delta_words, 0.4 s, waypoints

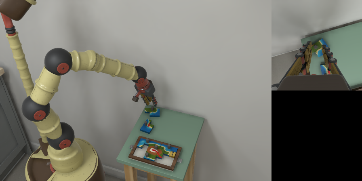R 28 1228 1337, 23 93 30, 81 -1 -59, 30. Camera 1313, -3 65 76, 100 5 0

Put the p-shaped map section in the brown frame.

R down 2 away 6 tipaway 1 ccw 2
